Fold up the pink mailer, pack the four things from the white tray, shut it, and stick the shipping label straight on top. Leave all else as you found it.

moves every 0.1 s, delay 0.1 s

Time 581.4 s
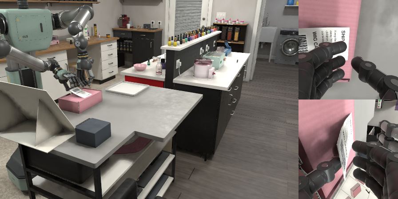C521 R387623605570544444542411483014t500483644i523514646m500514646r477513646e307558569 L408615598507600497591493460008t500513645i523489647m500488647r477488647e397518671

hold
Rt500501500m500499500r500499500
R498499501i500499500
Rt500501500 L499499502
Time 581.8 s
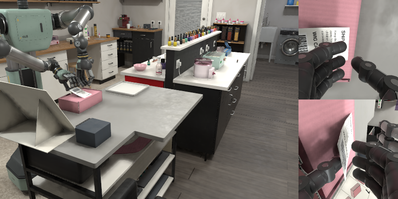C521 R386623605570544444542411483012t500483644i523513646m500513646r477512646e307558569 L408615598507600497591493459008t500513645i523489647m500488647r477488647e397518671

hold
Rt500501500m500499500r500499500
Ri500499500
L499504500
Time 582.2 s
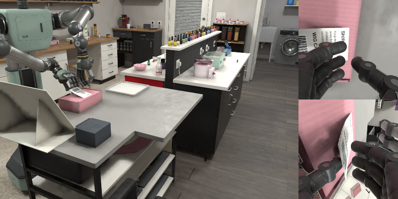C521 R386623605570544444542411483010t500484644i523513646m500512646r477512646e307558569 L408615598507600497591493459008t500513645i523489647m500488647r477488647e397518671

R499500502500501500500t500501500 L499515498
R499500502500502500500t500499501i500502501m500503501r500503501 L499524497
R500500502500503500500t500499502 L499528497
L499525497
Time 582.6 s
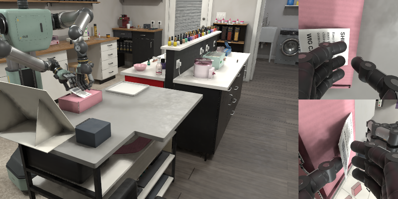C521 R386623606568544442542411481013t500484645i523514647m500514646r477513646e307560570 L408626597506600498591493460008t500513645i523489647m500488647r477488647e396524668

R499500501500501500500 L499520499
L499514500
R501501500 L499512501
L499511502
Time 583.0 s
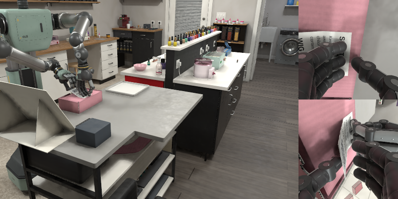C521 R386624605568544442541411481014t500483646i523514647m500515646r477514647e307560570 L408631596507600497591493460005t500513645i523491645m500490645r477490646e395529666

R501501501 L500514502
L500515502
Rt500502499 L500516502i500497502m500497502r500497502
Li500496502
